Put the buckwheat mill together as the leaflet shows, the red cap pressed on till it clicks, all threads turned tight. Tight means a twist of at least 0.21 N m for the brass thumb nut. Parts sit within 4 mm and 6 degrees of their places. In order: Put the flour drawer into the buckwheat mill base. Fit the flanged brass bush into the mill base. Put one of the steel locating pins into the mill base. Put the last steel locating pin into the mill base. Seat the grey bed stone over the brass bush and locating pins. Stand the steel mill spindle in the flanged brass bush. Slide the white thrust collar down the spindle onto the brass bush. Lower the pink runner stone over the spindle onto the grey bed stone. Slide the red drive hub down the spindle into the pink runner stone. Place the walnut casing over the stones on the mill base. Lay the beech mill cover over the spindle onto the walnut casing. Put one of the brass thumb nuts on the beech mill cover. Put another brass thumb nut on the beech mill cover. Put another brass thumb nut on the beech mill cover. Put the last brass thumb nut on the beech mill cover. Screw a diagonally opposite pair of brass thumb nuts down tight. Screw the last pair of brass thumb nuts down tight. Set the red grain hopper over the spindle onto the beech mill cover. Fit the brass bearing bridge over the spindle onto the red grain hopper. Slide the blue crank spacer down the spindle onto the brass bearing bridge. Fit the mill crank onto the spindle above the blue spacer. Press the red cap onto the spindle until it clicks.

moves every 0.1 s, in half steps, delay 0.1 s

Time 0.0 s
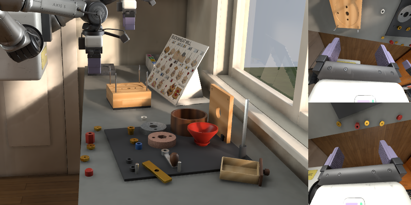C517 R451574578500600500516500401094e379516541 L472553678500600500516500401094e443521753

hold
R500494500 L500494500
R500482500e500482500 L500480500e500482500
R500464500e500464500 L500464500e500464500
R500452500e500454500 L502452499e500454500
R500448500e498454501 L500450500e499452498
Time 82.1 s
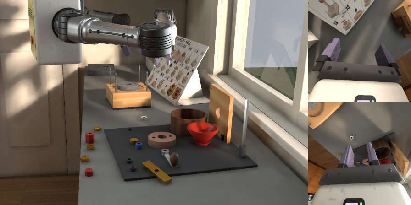C517 R510586655500600500600500494034e497549574 L474598778540587471441500419094e386554835

R555494408500504500500e444492433
R557496407500504500500e446490443
R557496407499506498500
R555496408499506498500
R555494408497506499500
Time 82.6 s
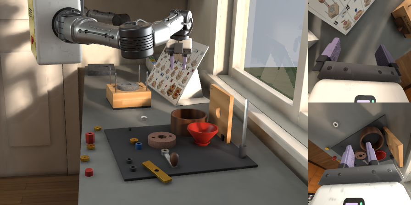C517 R525584630500600500599500490034e483547560 L474598778540587471441500419094e386554835

R557494407498506501500
R557494407500506500500
R557496407499506498500
R555496408
R556494410499504498500
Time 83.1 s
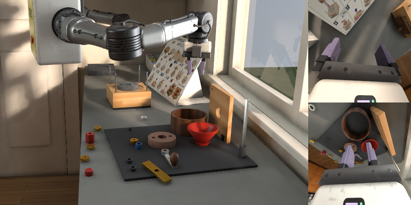C517 R540583605500600500599500485034e476547554 L474598778540587471441500419094e386554835

R558494409500506500500
R557494407498506501500
R558496409497506499500
R556496410499506498500
R558496409499506498500e523492516 Le500502500
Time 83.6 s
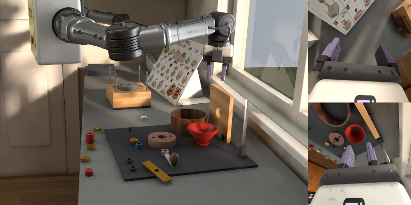C517 R555582580500600500598500480034e478547555 L474598778540587471441500419094e386554835

R558498409
R556498414497504499500
R551502423497506499500
R543504435
R536506447499504498500
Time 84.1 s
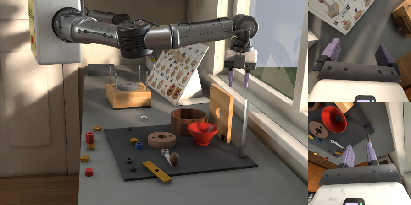C517 R568582558500600500597500476034e487546563 L474598778540587471441500419094e386554835

R526510465
R519512479
R509510491
R504504498
hold
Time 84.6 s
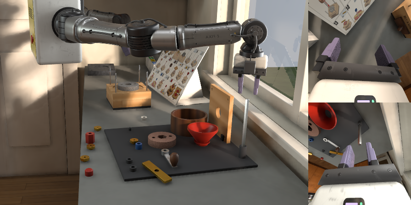C517 R572584552500600500597500475034e492546567 L474598778540587471441500419094e386554835

hold
R503518501
R503538503
R501550502499500503500
R500550500
R500540500500500500500
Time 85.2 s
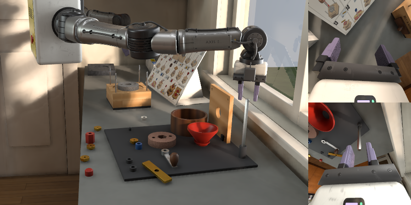C517 R572592552499600499597501475034e492550568 L474598778540587471441500419094e386554835

R500528500
R500514500
hold
hold
R500500500500500500466
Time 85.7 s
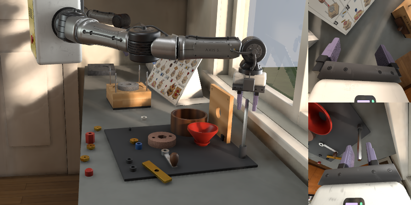C517 R572597552499600499597500475034e492551568 L474598778540587471441500419094e386554835

hold
hold
hold
hold
hold
hold
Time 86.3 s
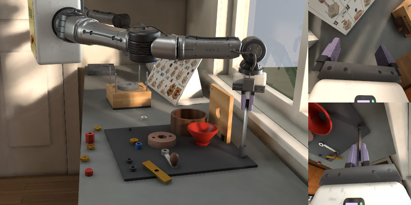C517 R572597552499600499597500475010e492551568 L474598778540587471441500419094e386554835

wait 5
R499500498
hold
hold
hold
R500480500
R500458500
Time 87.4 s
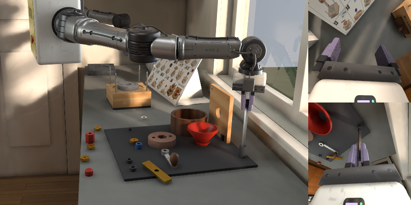C517 R572596552499600499597500475010e492551568 L474598778540587471441500419094e386554835

R500442500
R498440501e500472500 Le500502500
R493446510500502500500
R484456523
R468464547500504500500
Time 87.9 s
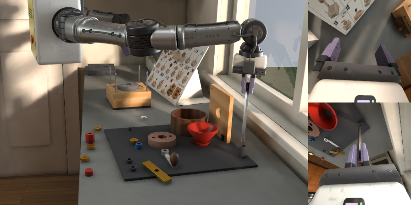C517 R570582554500600499597500474010e490546566 L474598778540587471441500419094e386554835

R452470569500506500500
R442474582502508499500
R440476586503508501500
R440478586501510502500
R438478588501510502500
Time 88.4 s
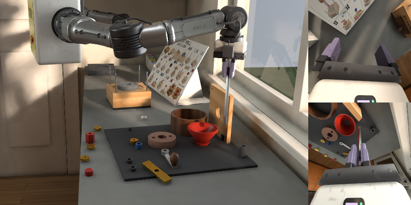C517 R556575575500600499594500467010e478546556 L474598778540587471441500419094e386554835

R438480588503508501500
R438480588503508501500
R438480588501508502500
R438480588501508502500
R438480588502510499500
